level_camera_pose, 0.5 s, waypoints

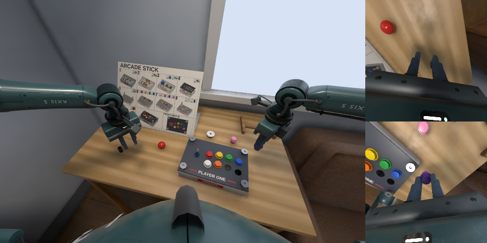R 282 402 306, 0 100 0, 79 0 62, 22. L -201 423 321, 1 100 0, -78 0 -62, 27. Base. Camera 515, 0 69 72, 100 0 0
R571600327500600500579500562022 L450606330501600500422500438027 B500500500

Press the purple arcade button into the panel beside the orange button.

R545601312500600500577500564016
